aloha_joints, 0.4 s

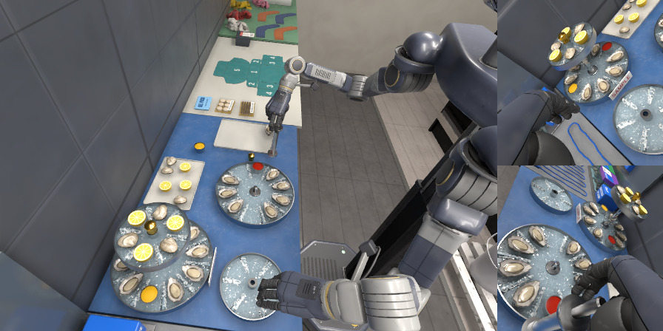R joints 77 52 -74 93 85 -85 -59, 434 -289 239, 1 2 -100, 40 92 2, 41, tips 15 18 124, 24 73 125, 6 74 125, -10 43 56, -22 42 50. L joints 66 31 -22 109 48 -110 -36, 394 389 304, 0 0 -100, -94 34 0, 96, tips 15 12 123, 21 -106 124, 4 -106 125, -13 -107 122, -28 -104 102. Torso joints 725. Base. Camera 505 579 910, 2 -68 -73, -99 -10 6
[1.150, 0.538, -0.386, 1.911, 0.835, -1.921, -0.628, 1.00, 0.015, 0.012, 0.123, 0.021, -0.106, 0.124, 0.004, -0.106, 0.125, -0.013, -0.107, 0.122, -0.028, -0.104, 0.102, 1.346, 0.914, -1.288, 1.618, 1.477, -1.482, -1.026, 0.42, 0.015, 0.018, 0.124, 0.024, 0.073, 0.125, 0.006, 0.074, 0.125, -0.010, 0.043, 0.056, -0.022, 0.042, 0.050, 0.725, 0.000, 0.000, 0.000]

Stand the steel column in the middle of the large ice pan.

[1.151, 0.537, -0.385, 1.911, 0.836, -1.921, -0.629, 1.00, 0.015, 0.012, 0.123, 0.021, -0.106, 0.124, 0.004, -0.106, 0.125, -0.013, -0.107, 0.122, -0.028, -0.104, 0.102, 1.128, 0.887, -1.319, 1.680, 1.332, -1.328, -0.729, 0.27, 0.017, 0.039, 0.120, 0.023, 0.063, 0.123, 0.006, 0.063, 0.122, -0.010, 0.042, 0.056, -0.022, 0.042, 0.050, 0.725, 0.000, 0.000, 0.000]
